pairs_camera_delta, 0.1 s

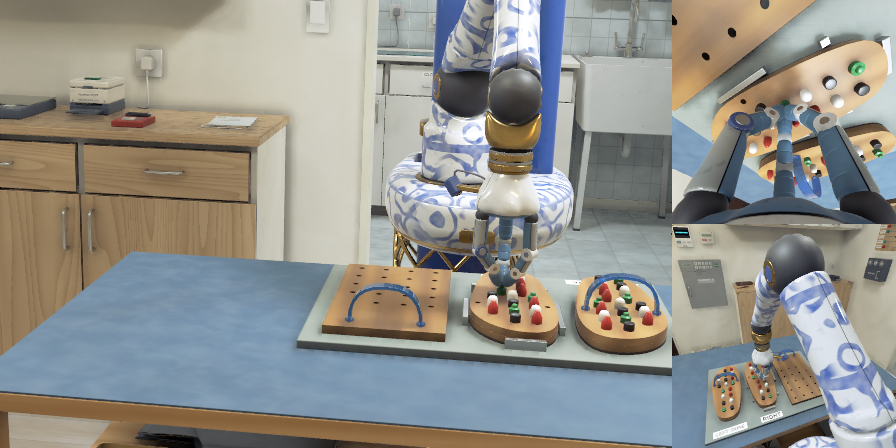R 234 72 1449, -3 97 23, 94 -6 35, 0, tips 0 -6 147, 5 3 146, -5 4 147. Base. Camera 1269, 3 -97 -24

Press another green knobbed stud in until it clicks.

position x=-6 y=-8 z=-11 rotation rx=-0.1 ry=+0.0 rz=+0.0 thumb thumb_x=+0 thumb_y=+7 thumb_z=-3 index index_x=-8 index_y=-5 index_z=-4 middle middle_x=+8 middle_y=-6 middle_z=-5 | base forward=+0 left=+0 turn_left=+0.0
